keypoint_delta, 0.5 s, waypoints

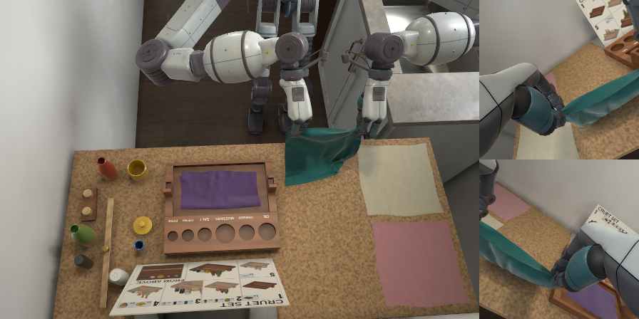R 208 1022 561, 2 99 -14, 9 -14 -99, 0, tips 21 48 154, 30 62 154, 6 62 155. L 412 1026 567, 1 99 -14, -2 14 99, 0, tips 21 -50 152, 30 -69 154, 6 -72 154. Base. Camera 1214, 3 91 41, 100 -3 0

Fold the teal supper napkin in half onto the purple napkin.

R471411479498500511497501511t502517494i499492497m500495498 L480408480499500514500501505t501498500i500503499m500500500 B500500500
